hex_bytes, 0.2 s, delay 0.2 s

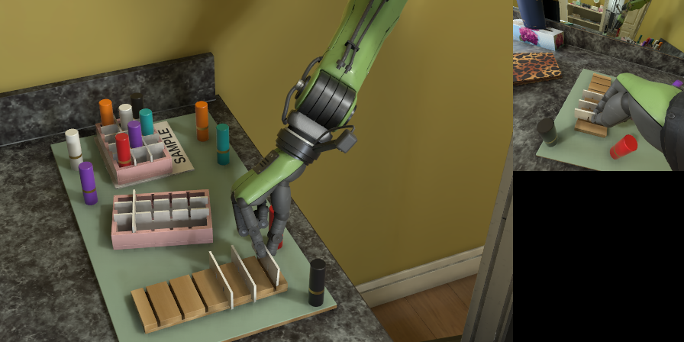R 14 748 799, 7 94 -34, -96 -3 -27, 0, tips 15 39 125, 16 52 126, 7 44 66, -10 41 59. Base. Camera 814, 0 61 79, 100 0 0

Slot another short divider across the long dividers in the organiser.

69B993718794785836FFF800800800800800800800800800800800800800800800
